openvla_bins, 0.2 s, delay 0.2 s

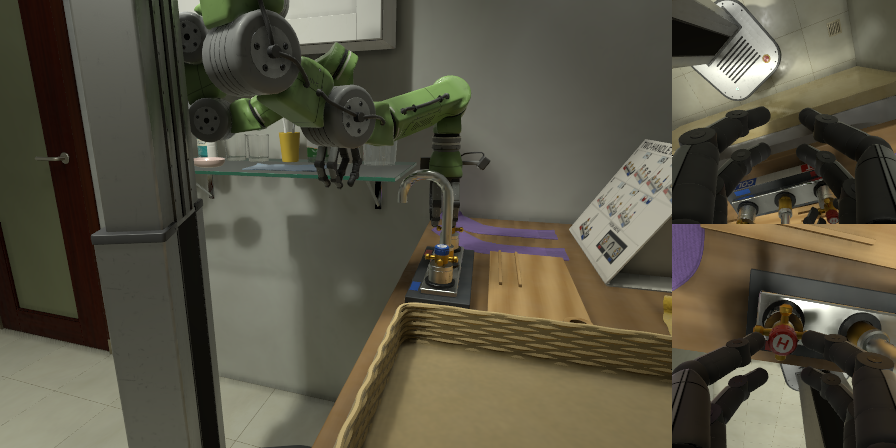R 237 -13 928, 2 97 26, -15 26 -95, 31, tips 18 -23 147, 18 23 147, -18 23 147, -18 -23 147. L 7 -101 974, 1 97 26, 64 -21 74, 24, tips 18 20 147, 18 -20 147, -18 -20 147, -18 20 147. Base. Camera 345, -1 -97 -26

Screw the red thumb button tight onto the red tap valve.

131 129 123 126 45 106 62 128 128 128 128 128 128 128 128 128 128 128 128 128 128 128 128 128 128 49 128 128 128 128 128 128 128 128 128 128 128 128 128 128 128
